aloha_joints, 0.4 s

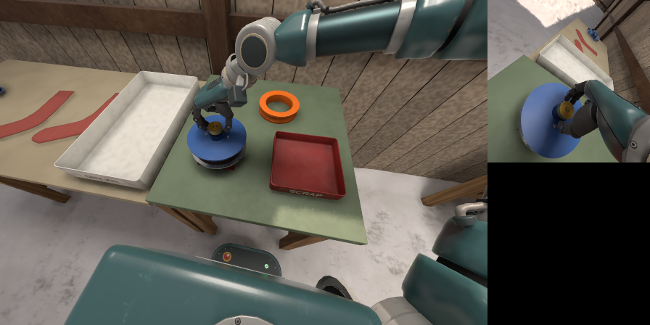R joints 120 18 -110 107 125 -37 -16, 412 150 964, 0 1 -100, 1 100 1, 45, tips 15 17 124, 24 77 125, 6 77 125, -10 41 66, -21 40 59. Torso joints 582. Base. Camera 121 11 1288, 51 11 -85, 20 -98 0
[2.094, 0.320, -1.922, 1.860, 2.181, -0.652, -0.279, 0.47, 0.015, 0.017, 0.124, 0.024, 0.077, 0.125, 0.006, 0.077, 0.125, -0.010, 0.041, 0.066, -0.021, 0.040, 0.059, 0.582, 0.000, 0.000, 0.000]

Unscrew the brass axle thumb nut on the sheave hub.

[2.699, -0.075, -2.395, 2.055, 2.132, -0.106, 0.729, 0.47, 0.015, 0.017, 0.124, 0.024, 0.077, 0.125, 0.006, 0.076, 0.125, -0.010, 0.041, 0.066, -0.021, 0.039, 0.060, 0.582, 0.000, 0.000, 0.000]
